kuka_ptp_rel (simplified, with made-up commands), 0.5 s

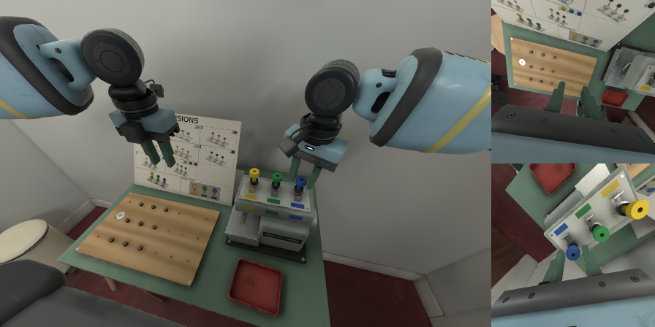R joints 133 20 -92 93 104 -92 99, 498 -51 214, 0 0 -100, 43 90 0, 33. L joints 145 57 -99 112 109 -97 55, 450 280 250, 0 0 -100, 0 -100 0, 31. Torso joints 384. Base. Head 13 41. Camera 204 19 503, 73 17 -66, 23 -97 0

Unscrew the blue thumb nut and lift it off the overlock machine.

R: PTP_REL {A1 -0.10, A2 0.06, A3 0.10, A4 0.14, A5 -0.24, A6 0.24, A7 0.41}
R: GRIP(18.4)
